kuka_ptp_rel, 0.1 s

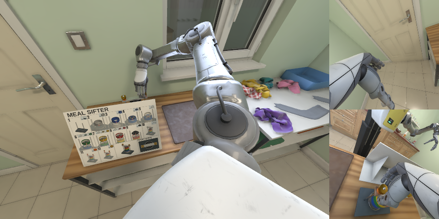R joints 87 79 -112 72 -31 84 53, 560 -427 202, 2 1 -100, -48 88 0, 40, tips 14 23 134, 26 79 135, 6 79 135, -11 44 72. L joints 14 81 20 132 80 -94 42, 490 448 372, 0 0 -100, -100 0 0, 104, tips 9 10 133, 25 -112 135, 6 -113 135, -11 -113 131. Torso joints 706. Base. Head -51 45. Camera 105 -64 627, 44 -55 -71, -78 -62 0

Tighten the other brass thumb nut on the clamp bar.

R: PTP_REL {A1 0.73, A2 -2.38, A3 0.23, A4 -1.54, A5 -4.65, A6 4.61, A7 -8.38}
R: GRIP(40.3)
L: PTP_REL {A1 0.00, A2 0.01, A3 0.05, A4 0.01, A5 0.03, A6 -0.02, A7 0.00}
